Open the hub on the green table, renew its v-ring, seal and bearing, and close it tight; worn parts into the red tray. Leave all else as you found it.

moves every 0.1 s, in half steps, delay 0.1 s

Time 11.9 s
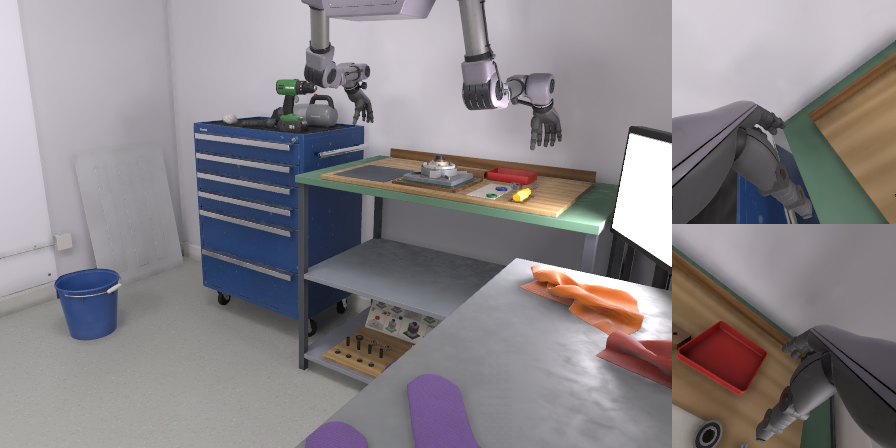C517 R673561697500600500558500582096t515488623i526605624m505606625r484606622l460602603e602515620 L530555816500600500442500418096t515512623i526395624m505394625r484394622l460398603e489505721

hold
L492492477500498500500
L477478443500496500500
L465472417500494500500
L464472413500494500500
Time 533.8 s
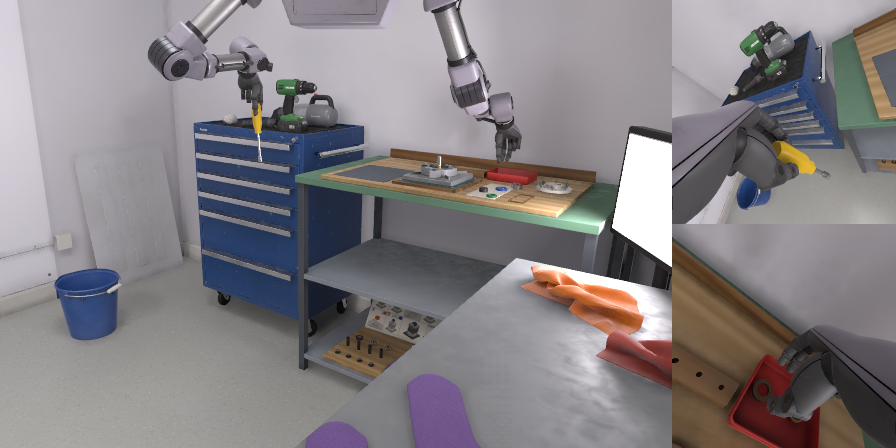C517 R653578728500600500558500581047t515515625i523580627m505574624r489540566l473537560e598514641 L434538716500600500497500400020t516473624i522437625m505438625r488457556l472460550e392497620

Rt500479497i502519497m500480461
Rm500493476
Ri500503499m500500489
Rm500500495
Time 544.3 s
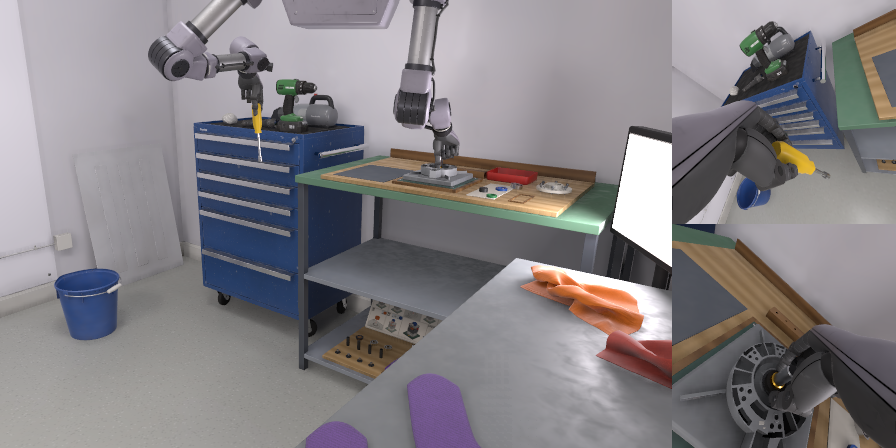C517 R594582707500600501546499589016t515523624i522566626m505544574r489540566l473538559e554525609 L434538716500600500497500400020t515473624i522437625m505438625r488457556l472460550e392497620

Rm500500497l500500497
Rm500500497r500500497
Rm500500497r500500497l500500498
hold
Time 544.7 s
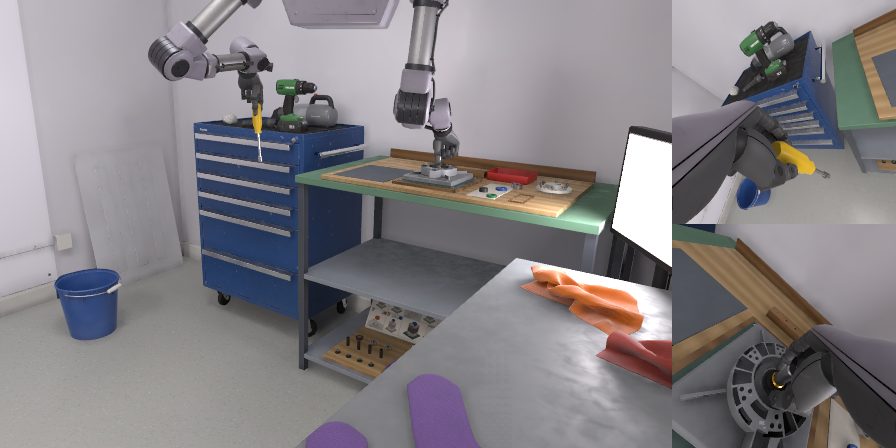C517 R594582707500600501546499589016t515524624i522567626m505544571r489540562l473538556e554525609 L434538716500600500497500400020t515473624i522437625m505438625r488457556l472460550e392497620

Rm500500497r500501498l500501498
hold
R496504498
R498502498
hold
R498500498498488500500
R498498500498466500500m500499499
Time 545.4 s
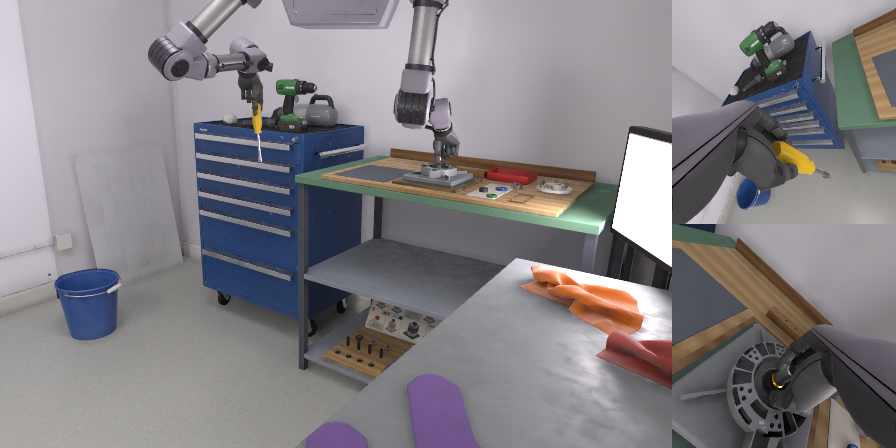C517 R594582707500600501546500589016t515525624i522567626m505544568r488541560l473539554e554525610 L434538716500600500497500400020t515473624i522437625m505438625r488457556l472460550e392497620

R498498500500448500500
R498496500500442500500m500500499
R498496500500444500500
R498496502500450500500t500502500
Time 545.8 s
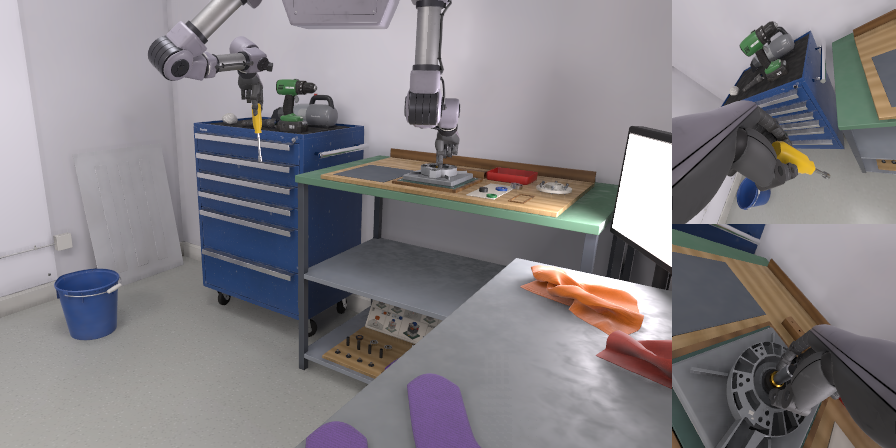C517 R594581707500600500516500599013t516527624i522566626m505544567r488541560l473539554e562525608 L434538716500600500497500400020t515473624i522437625m505438625r488457556l472460550e392497620

R500496500500456500500t500502500i500496500
R502492500500464502500
R502488500500476502500t500502499i500496499
R500486500t500503500i500494499
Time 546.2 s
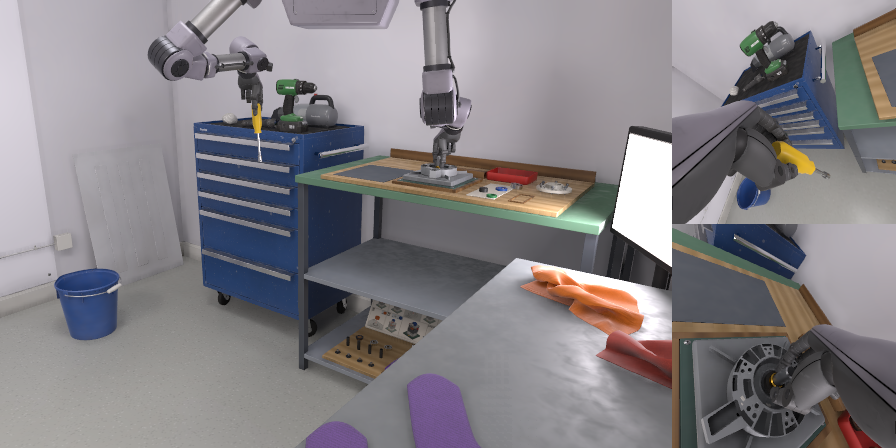C517 R593580707500600500483500599009t516529624i522563625m505544567r488541560l473539554e572524608 L434538716500600500497500400020t515473624i522437625m505438625r488457556l472460550e392497620

R500488500500498500500t500502500
hold
Rt500502500i500496499
hold
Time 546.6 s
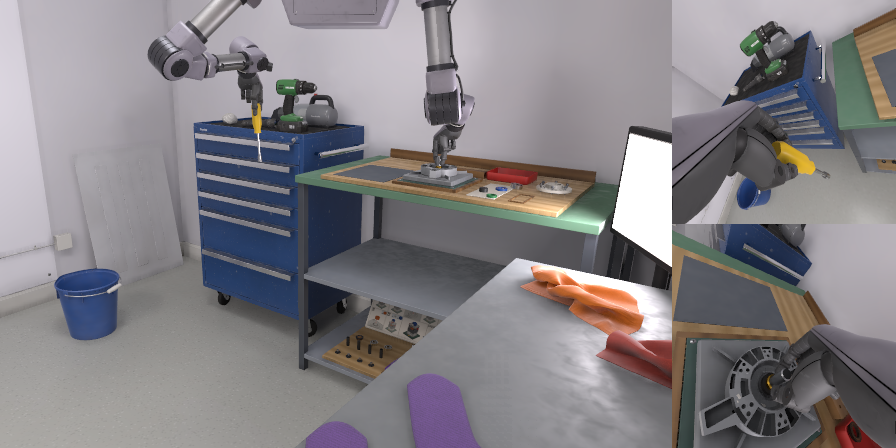C517 R594578707500600500479500598006t516531624i522560625m505544567r488541560l473539554e574524608 L434538716500600500497500400020t515473624i522437625m505438625r488457556l472460550e392497620

Rm500500501l500500501
R500500498500514500500t500501500i500497499r500500501
R500502498500538500500t499496500i500503500m500499503r500499503l500499503
R498504496500556500500t499491500i501509500m500500505r500499505l500499504
R498506496500562500500t500490500i501511500m500500506r500499505l500499504
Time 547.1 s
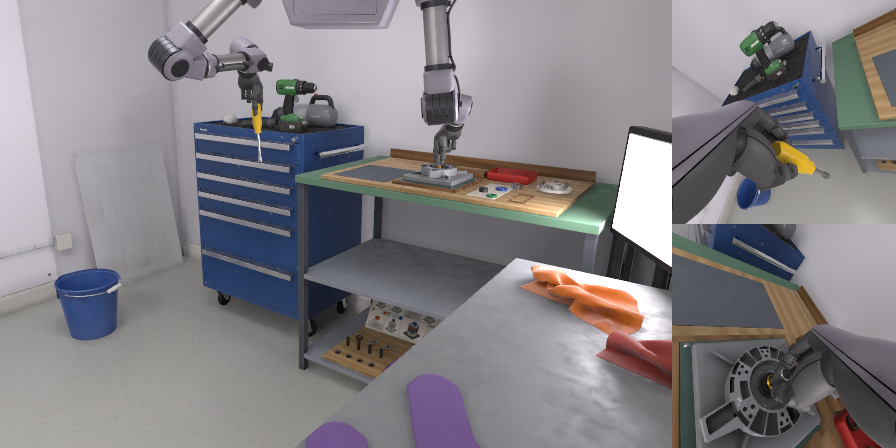C517 R594578707500600500491500600006t515531624i522561625m505544569r489541561l473539555e570525607 L434538716500600500497500400020t515473624i522437625m505438625r488457556l472460550e392497620

R498506498500564500500
R498506500500564498500
R498508498500550498500
R498512500500524498500
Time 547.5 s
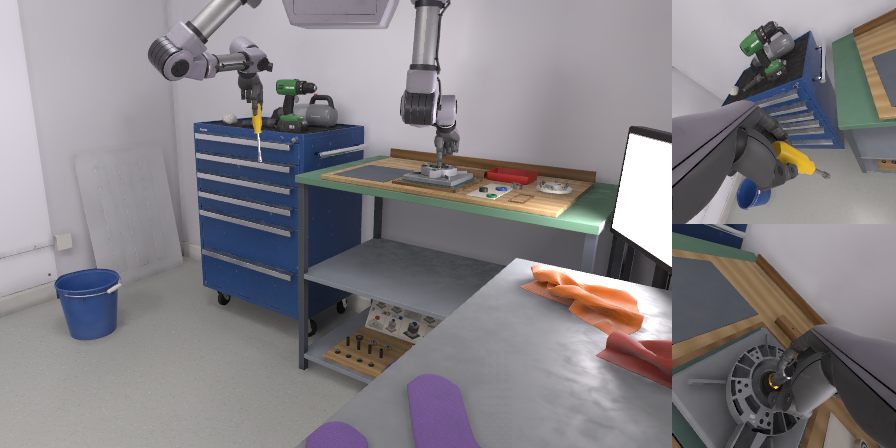C517 R594579706499600500537500593021t515522624i523572625m505544574r489540566l473538559e556525608 L434538716500600500497500400020t515473624i522437625m505438625r488457556l472460550e392497620

R500516500
R498518500
R498514500
hold
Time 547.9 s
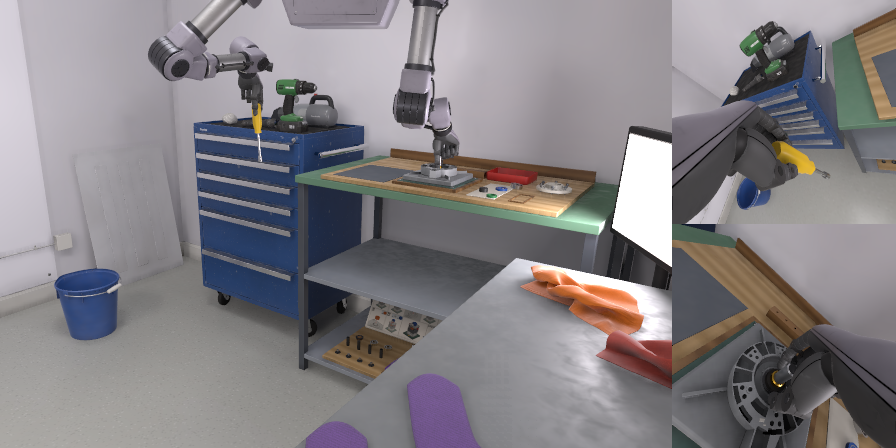C517 R594582706500600500546500589021t515522624i523572625m505544574r489540566l473538559e553525609 L434538716500600500497500400020t515473624i522437625m505438625r488457556l472460550e392497620

hold
Rt500503500i500498500m500500499
Rt500504500i500496500m500500497r500500497l500500498
hold
Rt500505499i500496499m500500497r500500497l500500497
Rt500506499i500497499m500500497r500500497
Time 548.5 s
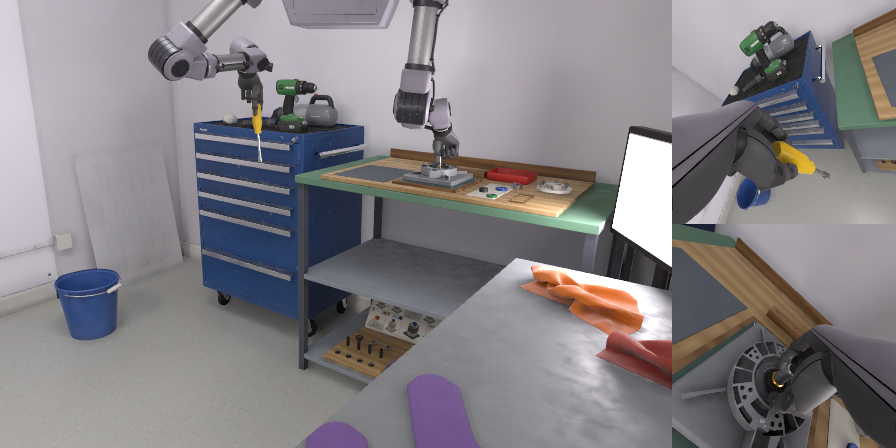C517 R594582706500600500546500589020t515522624i522569625m505544572r489540564l473538558e554525609 L434538716500600500497500400020t515473624i522437625m505438625r488457556l472460550e392497620

hold
Ri500497500m500500497r500501498l500501498
hold
R498504498
R498502500
